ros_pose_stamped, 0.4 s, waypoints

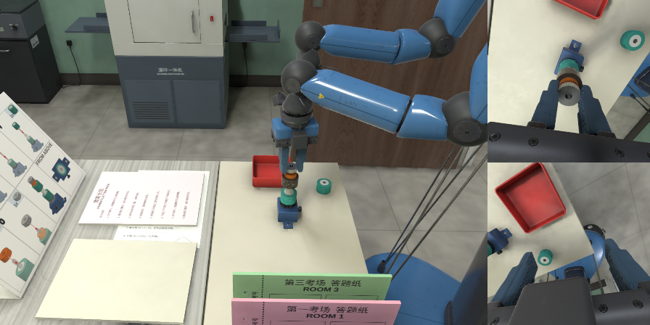R 483 -56 171, 0 0 -100, 0 -100 0, 94. L 467 153 158, 0 0 -100, -88 -47 0, 29. Base. Camera 342 928 746, 24 -77 -60, -95 -30 0
right_pose: {position: {x: 0.4827, y: -0.0561, z: 0.1710}, orientation: {x: -1.000, y: 0.000, z: 0.000, w: 0.000}}
right_gripper: {position: 0.0940}
left_pose: {position: {x: 0.4665, y: 0.1527, z: 0.1585}, orientation: {x: 0.856, y: -0.516, z: 0.002, w: 0.001}}
left_gripper: {position: 0.0285}
base: {forward: 0.0000, left: 0.0000, turn_left: 0.000}

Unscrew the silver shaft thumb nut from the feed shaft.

right_pose: {position: {x: 0.4826, y: -0.0558, z: 0.1711}, orientation: {x: -1.000, y: 0.000, z: 0.000, w: 0.000}}
left_pose: {position: {x: 0.4664, y: 0.1536, z: 0.1591}, orientation: {x: 0.980, y: -0.197, z: 0.000, w: -0.001}}
left_gripper: {position: 0.0003}
base: {forward: 0.0000, left: 0.0001, turn_left: 0.000}
